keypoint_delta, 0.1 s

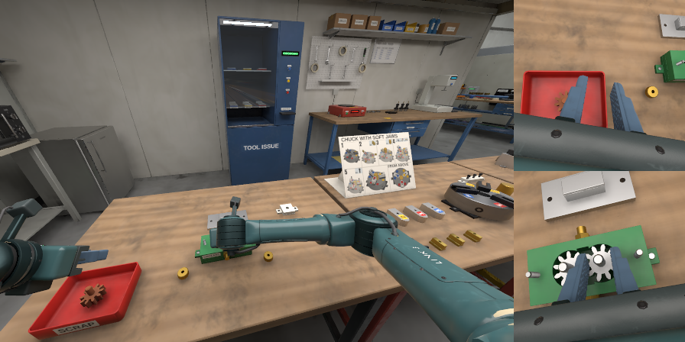R -81 447 394, -13 77 63, 98 -1 21, 28. L -363 339 248, 0 75 66, 100 0 0, 30. Base. Camera 505, 0 46 89, 100 0 0

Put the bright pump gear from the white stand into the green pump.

R500474499 L500500500 B500500500
